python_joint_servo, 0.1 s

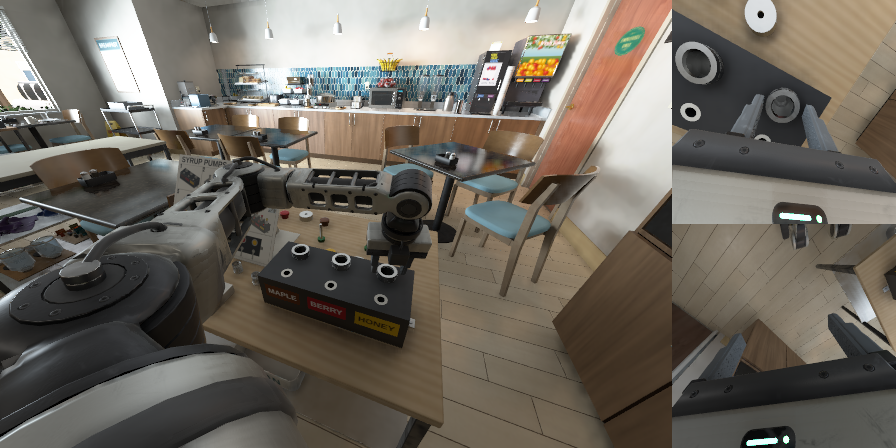R joints -6 137 42 98 -36 106 -142, 311 -256 445, 0 0 -100, 0 100 0, 110. L joints 82 56 -81 116 72 -97 -80, 433 260 130, 19 18 -97, 68 -73 -1, 53. Torso joints 382. Base. Head 48 32. Camera 100 66 477, 57 63 -54, 74 -67 0
right.servo_j([-0.103, 2.395, 0.740, 1.719, -0.630, 1.842, -2.483])
right.gripper.move(0.110)
left.servo_j([1.427, 0.985, -1.416, 2.025, 1.258, -1.694, -1.390])
left.gripper.move(0.053)
torso.move(0.382)
base.move(0.000, 0.000, 0.000)
head.move(0.836, 0.566)

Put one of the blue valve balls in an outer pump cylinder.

left.servo_j([1.431, 0.987, -1.413, 2.026, 1.263, -1.698, -1.391])
head.move(0.833, 0.566)
